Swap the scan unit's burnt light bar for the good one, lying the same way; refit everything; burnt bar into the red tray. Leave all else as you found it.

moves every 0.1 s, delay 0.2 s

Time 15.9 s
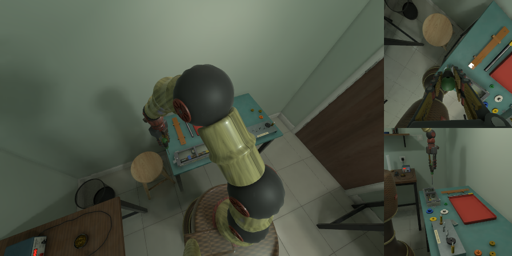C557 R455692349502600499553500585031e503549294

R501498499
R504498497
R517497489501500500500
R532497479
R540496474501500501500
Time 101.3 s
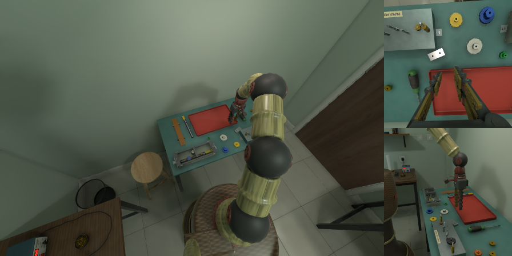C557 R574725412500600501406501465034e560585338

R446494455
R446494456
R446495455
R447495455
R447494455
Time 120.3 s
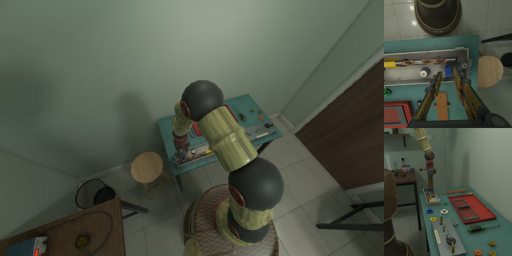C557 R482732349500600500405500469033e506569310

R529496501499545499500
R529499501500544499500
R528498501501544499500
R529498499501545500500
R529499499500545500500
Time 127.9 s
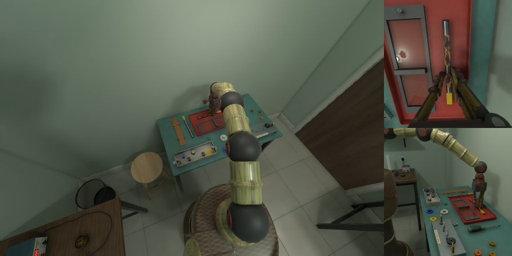C557 R540744446500600500464500593025e541620355

hold
hold
R499479498500499500500
R495461496500496500514
R479453489500482500500
R461465476499467500500
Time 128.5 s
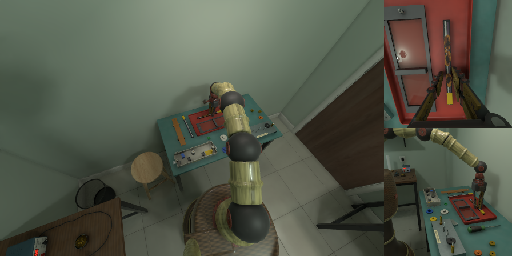C557 R540743445500600500464500593027e541618355

R448480470499457500500
R444491468499453500500
R443499467499451500500
R443499467499451501500
R443498467499451501500
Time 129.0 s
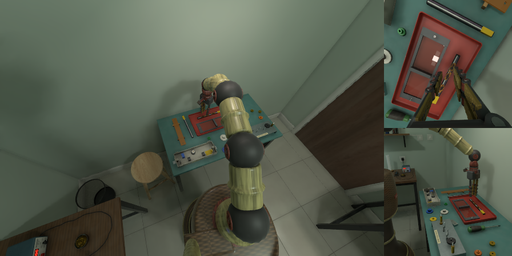C557 R521728435500600500419500559035e530600348

R445498468499452501500
R452498472499458501500
R463498478500467501500
R480498487500481501500
R494498495
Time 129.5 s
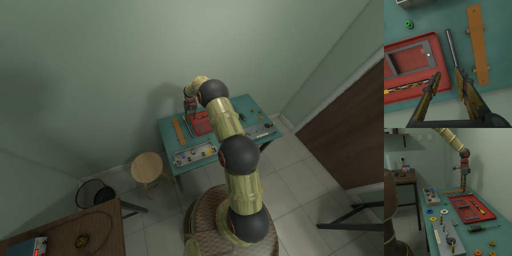C557 R493728420501600500402501479041e515593340

hold
hold
R501498499500500500500
hold
R500508499500500500486
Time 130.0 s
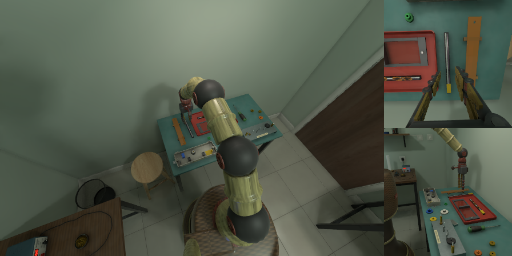C557 R487728417500600500407500463041e512592339

R501527501
R501540501
R501537501
R501523500
hold
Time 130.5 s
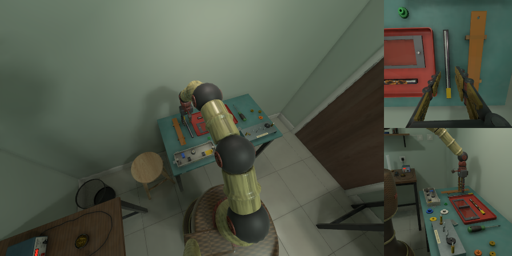C557 R487738417500600500407500463041e511599342

hold
hold
R501499499
hold
R501499499
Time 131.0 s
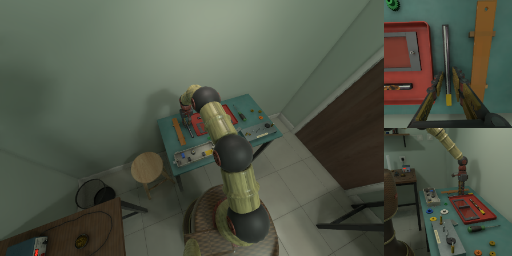C557 R487744417500600500407500463027e511603343

hold
hold
hold
hold
R502497499
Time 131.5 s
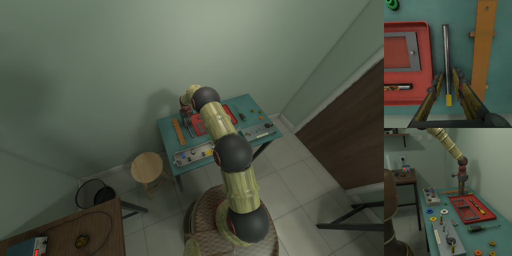C557 R487744417500600500407500463027e511603343

R502496499
hold
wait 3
R501499499500500500485
hold
hold
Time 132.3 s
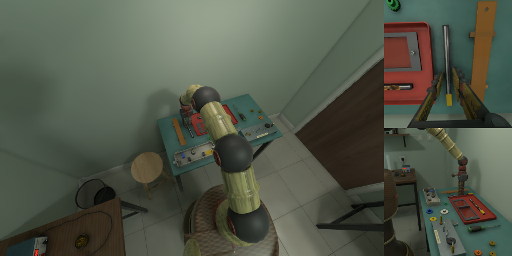C557 R487744417500600500407500463027e511603343

hold
hold
hold
hold
hold
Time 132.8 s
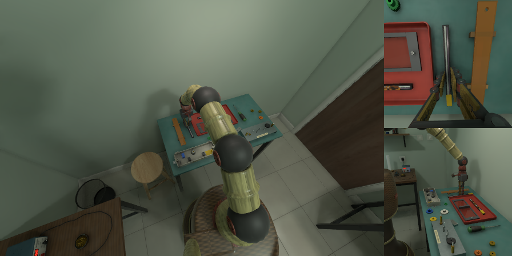C557 R487744417500600500407500463016e511603343

R501498499500500500495
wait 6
R501479499
R502461496500503500500
R506452481501513500500
R512462461500525500500
R517477446500535500500
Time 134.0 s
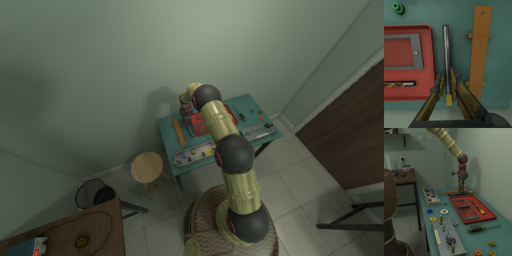C557 R488737416500600500407500464016e512597340

R519490439499541500500
R520499434499543500500
R519499435499543500500
R520499434499543500500
R520499434499543500500
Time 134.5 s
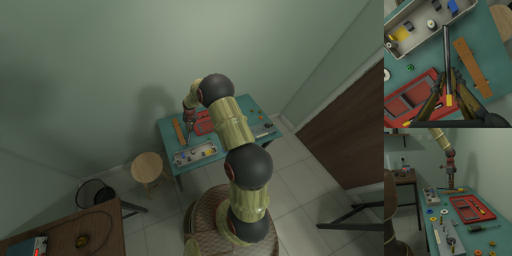C557 R495727391500600501403500523016e516577327

R520499434499543500500
R519500438499542500500
R515509451499533500500
R510516467499523500500
R505513484499512500500
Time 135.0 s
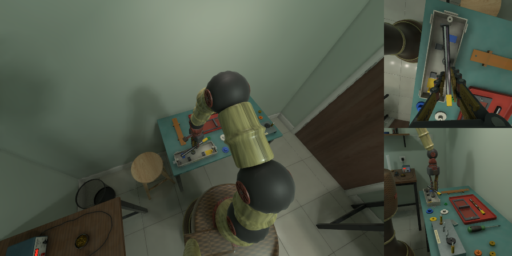C557 R505728359500600501446499584016e520565313

R502505494500504500500
hold
hold
R502506499
R502514499
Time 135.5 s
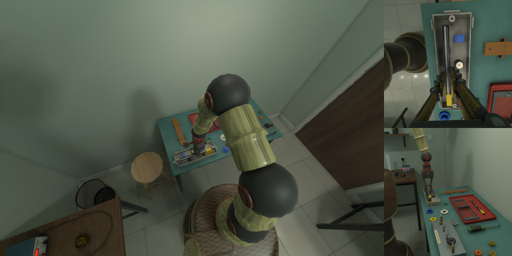C557 R507733349500600500465500594016e520567312

R501516499
R500511500
R501509500
R501508499
hold
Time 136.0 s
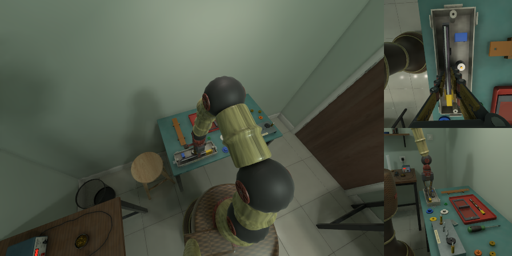C557 R507739349500600500465500594016e519571316

R501500499
hold
R501500499
R501500499500500500510
R501500499500500500507
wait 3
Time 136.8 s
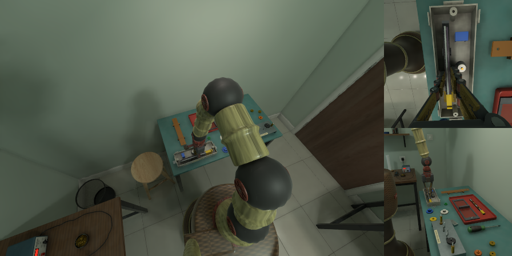C557 R507741350500600500465500594016e518573317

hold
hold
hold
R501480499
R499463500500497500509
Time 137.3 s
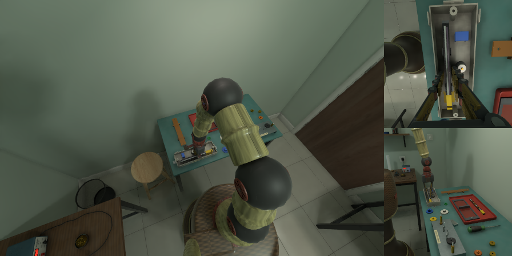C557 R507741350500600500465500594023e518574317

R491459500500484500500
R484470498500469500500
R477483499499459500500
R474492501499455500500
R474498500499454500500
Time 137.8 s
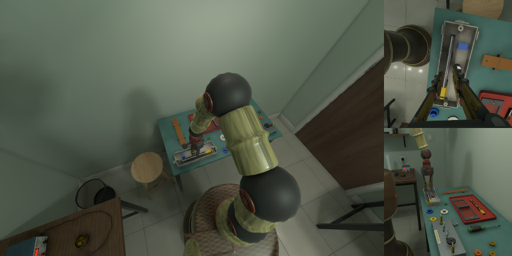C557 R502727350500600501439499580029e519564310

R474498499500454501500
R474498498500453501500
R475498498500454501500
R476498499499456501500
R479498499499462501500
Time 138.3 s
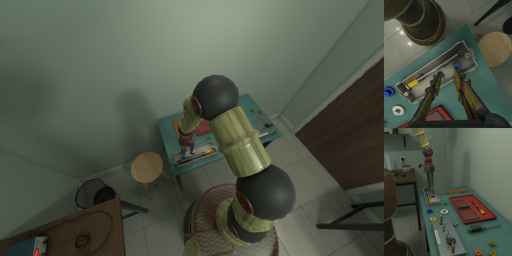C557 R489726349501600500400500509032e512564307

R487498499500476501500
hold
R501498499
R502498499500500500500
hold
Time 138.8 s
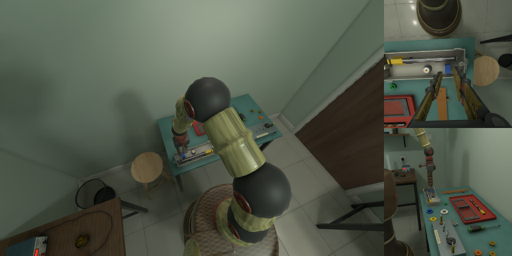C557 R481726349500600500406500465032e507565307

hold
R500513500
R500527500
R501531499
R501523500
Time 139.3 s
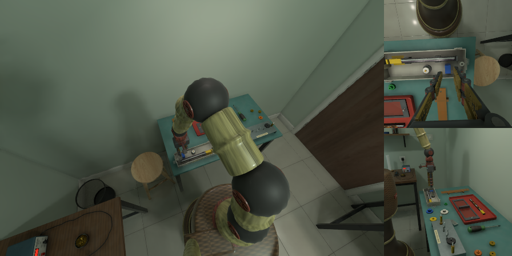C557 R481730350500600500406500465032e506566308

R502511499
hold
R501498499
hold
hold
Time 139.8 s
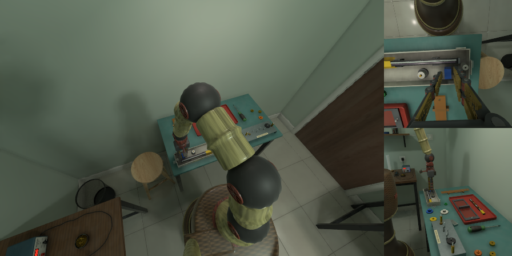C557 R481738350500600500406500465032e504574313

hold
hold
R501499499
hold
hold
hold
R501498499500500500469
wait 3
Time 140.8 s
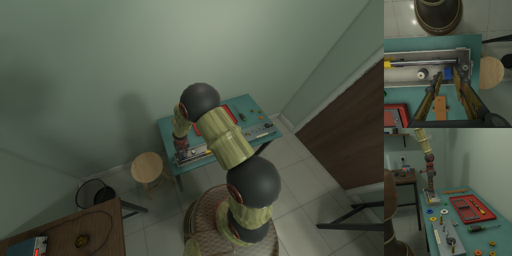C557 R481739350500600500406500465032e503574313

hold
hold
hold
hold
hold
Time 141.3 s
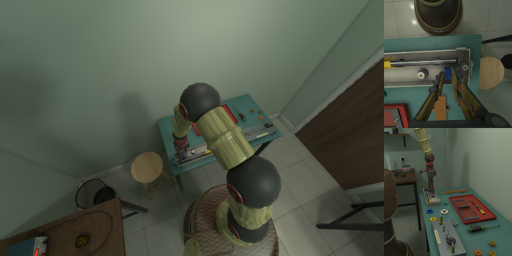C557 R481739350500600500406500465020e503574313

hold
hold
hold
R501486500
R503476499
R511476496496500499500
